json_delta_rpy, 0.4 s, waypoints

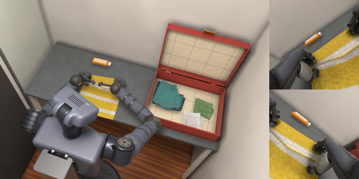R 599 -2 21, 10 7 -99, 99 12 11, 57, tips 15 8 124, 21 80 126, 4 80 125, -13 81 122, -28 83 109. L 575 196 19, 11 -4 -99, -99 -12 -10, 28, tips 16 -30 122, 21 -67 124, 4 -79 124, -13 -78 122, -28 -80 109. Base. Camera -316 -331 1484, 54 12 -83, 31 -95 7

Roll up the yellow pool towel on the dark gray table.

{"right": {"position": {"x": 7.4, "y": 0.6, "z": -2.1}, "rotation": {"roll": -0.4, "pitch": 0.8, "yaw": 0.0}, "grip": 0.44, "thumb": {"thumb_x": 0.5, "thumb_y": 14.1, "thumb_z": 0.1}, "index": {"index_x": 0.0, "index_y": -5.8, "index_z": -0.1}, "middle": {"middle_x": 0.0, "middle_y": -2.6, "middle_z": 0.0}, "ring": {"ring_x": 0.0, "ring_y": -6.0, "ring_z": 0.0}, "little": {"little_x": 1.0, "little_y": -6.0, "little_z": 0.0}}, "left": {"position": {"x": 7.5, "y": 0.5, "z": -1.2}, "rotation": {"roll": 0.1, "pitch": 0.6, "yaw": 0.0}, "grip": 0.17, "thumb": {"thumb_x": -0.4, "thumb_y": -2.2, "thumb_z": 0.5}, "index": {"index_x": 0.0, "index_y": 6.9, "index_z": -0.1}, "middle": {"middle_x": 0.0, "middle_y": 9.9, "middle_z": -0.3}, "ring": {"ring_x": 0.0, "ring_y": 13.9, "ring_z": 0.1}, "little": {"little_x": -0.1, "little_y": 14.1, "little_z": 0.0}}}
